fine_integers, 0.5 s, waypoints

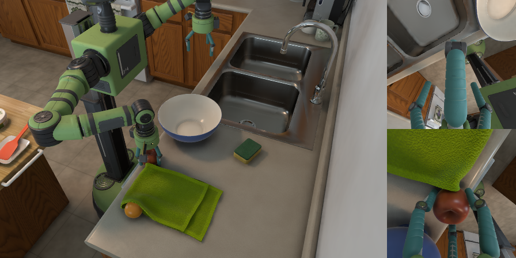R 383 -316 24, 0 0 -100, -57 -82 0, 62. L 401 134 238, 0 0 -100, 0 -100 0, 102. Camera 819 -899 873, -29 65 -70, 92 40 -1
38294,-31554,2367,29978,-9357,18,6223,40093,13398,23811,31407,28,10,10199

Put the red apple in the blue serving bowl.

38247,-31488,6762,29982,-9351,21,5630,40092,13407,23810,31410,22,7,10200
